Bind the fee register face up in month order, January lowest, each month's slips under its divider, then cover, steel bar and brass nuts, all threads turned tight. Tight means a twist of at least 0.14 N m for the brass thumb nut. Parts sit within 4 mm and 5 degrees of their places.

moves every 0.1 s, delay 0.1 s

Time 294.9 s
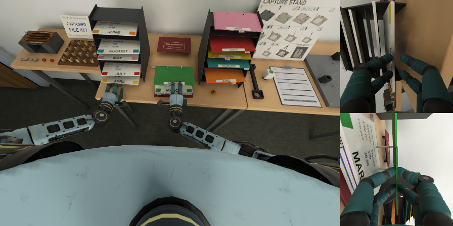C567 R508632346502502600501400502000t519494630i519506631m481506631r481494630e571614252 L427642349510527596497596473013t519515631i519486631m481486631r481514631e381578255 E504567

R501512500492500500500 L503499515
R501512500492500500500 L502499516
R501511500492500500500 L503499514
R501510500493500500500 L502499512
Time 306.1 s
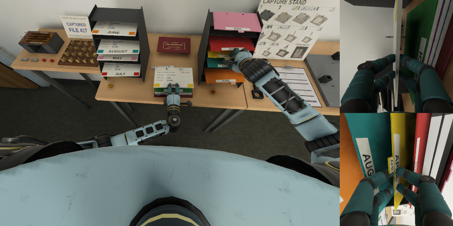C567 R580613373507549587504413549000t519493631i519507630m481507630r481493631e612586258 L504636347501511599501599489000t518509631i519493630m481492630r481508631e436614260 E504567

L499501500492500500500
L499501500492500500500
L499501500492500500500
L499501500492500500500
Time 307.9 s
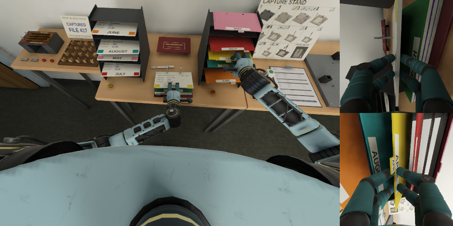C567 R580612367507536593503407535000t519494630i519507630m481507630r481494630e613588248 L504638347502533594500594467007t518513631i519489631m481489631r481512632e436615260 E504567

R496497455521500498500 L498499489499500500500
R495497450518500498500 L498498483
R494497448514500498500 L498497479
R488499449511500499500t500514493i500476486m500475485 L493493479
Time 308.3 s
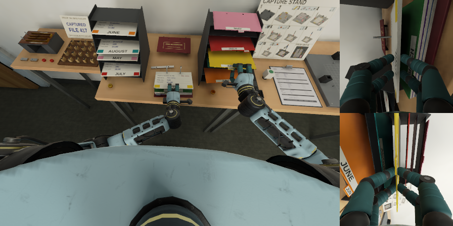C567 R579611352507513599501401513000t519495630i519507630m481507630r481495630e611592231 L504638345502535594499594465009t518514631i519488630m481488631r481514631e434615259 E504567

R478501455508500499500e485504462 L484490484501500500500i500499501r500500499
R461504471 L468487495502500500500i500498501m500499500r500501500
R446505487503499500500 L454486505
R436504498502499500500 L443486514503500500500t500501500m500498500e451487499
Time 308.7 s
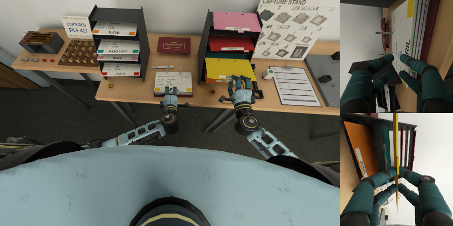C567 R572611337507503600500400503000t519495629i519508631m481508631r481495629e606594218 L499635339502534594499594466010t518514631i519487631m481487631r481514631e428615256 E504567

R432501502502498500500t500513493i500475484 L439486518503500500500i500499500e448482501
R432499501 L438486520503501500500i500499500e448477502
R432497501501498500500m500474484r500522487 L438487521503501500500e450474500
R432498501501498500500 L439487521504501500500e453471499
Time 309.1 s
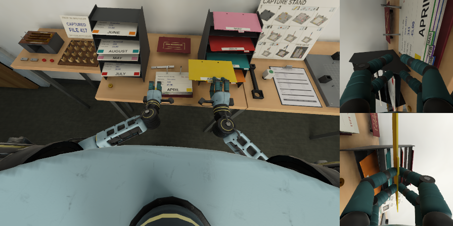C567 R551612337506501600500400501000t519495629i519508631m481508631r481495629e593606221 L480630345503531595499595469012t518515631i519486631m481486631r481514631e411609255 E504567

R432500503501498500500 L439487521e456468499
R434506508501497500500 L439487521503500500500e459466499
R438512513 L438487522503500500500e462464498
R448521517501497500500 L439487522503500500500e466464498
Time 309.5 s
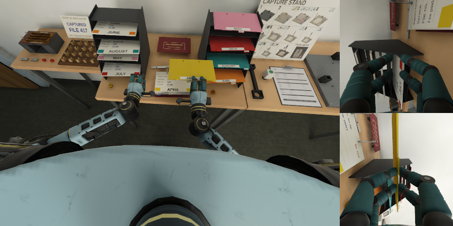C567 R528613338505500600500400500000t519495629i519508631m481508631r481495629e576614227 L458626352504528596499596472012t518515631i519486631m481486631r481514631e396598255 E504567

R460526519 L441488523503500500500e471465499
R475526515 L447488525
R487521510 L455490526502500500500
R496513505 L469492523
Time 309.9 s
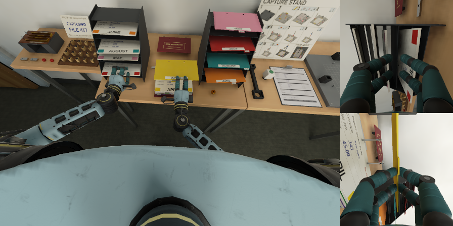C567 R512620345503498600500400498000t519495629i519508631m481508631r481495629e565617235 L438622361505525597499597475012t518515631i519486631m481486631r481514631e385586254 E504567

L482494517
L492496509
Rt500512494i500474483m500474483r500521487 L497498504
hold
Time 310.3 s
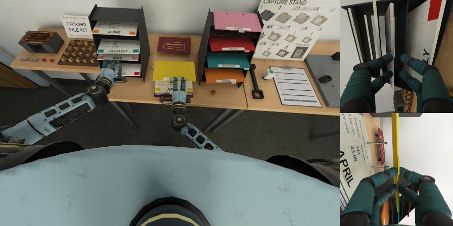C567 R511623346502499600500400499000t519495629i519508631m481508631r481495629e563617237 L429620368505524597499597476012t518515631i519486631m481486631r481514631e383583256 E504567

hold
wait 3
L502499498
R502500499m500473483r500521488 L503499498
hold
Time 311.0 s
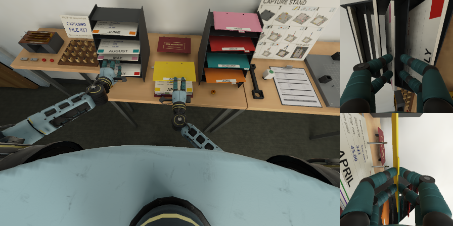C567 R511623346502499600500400499000t519495629i519508630m481508631r481495629e563617237 L429620368505524597499597476012t518515631i519486631m481486631r481514631e384583256 E504567

R502500499
hold
hold
R501503498
R501506498
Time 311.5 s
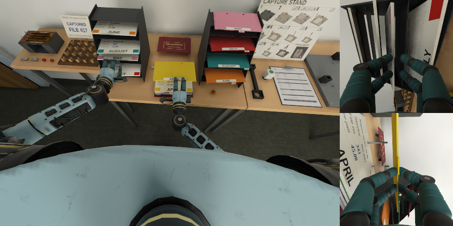C567 R511624346502499600500400499000t519495629i519508630m481508631r481495629e564617237 L429620368505524597499597476012t518515631i519486631m481486631r481514631e384583256 E504567

R500509498
R500509498
R500508499
R501507499t500511495i500473482m500473482r500520489
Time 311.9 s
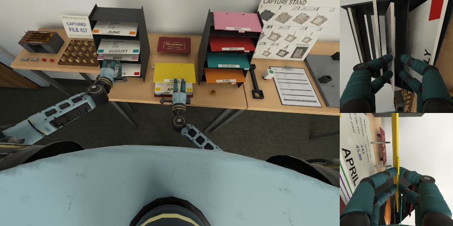C567 R511626346502499600500400499000t519495629i519508630m481508631r481495629e564617237 L429620368505524597499597476012t518515631i519486631m481486631r481514631e384583256 E504567

R501508499499500500500
R501508499
R501505499499500500500
hold
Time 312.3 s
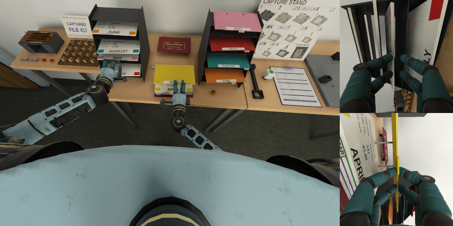C567 R511629346502500600500400500000t519495630i519507630m481508631r481495630e564617238 L429620368505524597499597476012t518515631i519486631m481486631r481514631e384583256 E504567

hold
hold
R500502498498500500500 L501500503
R499505498496500501500 L502500508
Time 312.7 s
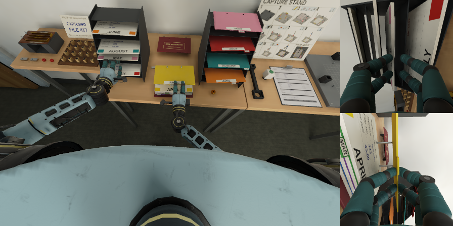C567 R511630346502500600500400500000t519495630i519507630m481508630r481495630e564617238 L429620368505524597499597476012t518515631i519486631m481486631r481514631e384583256 E504567

R499508499494500501500 L502499513501500500500
R500509500493500501500 L502499516502500500500
R501509500492500500500 L502499517
R501509500492500500500 L502500517502499500500
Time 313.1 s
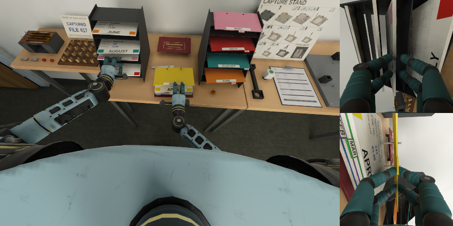C567 R511633346502507600501400507000t519495630i519507630m481507630r481495630e563617237 L430620373505523597499597477012t518515631i519486631m481486631r481514631e386586258 E504567

R501509500492500500500 L502499515
R500508500494500501500 L502499512
R501504500496500501500 L502499507501500501500
R501502499
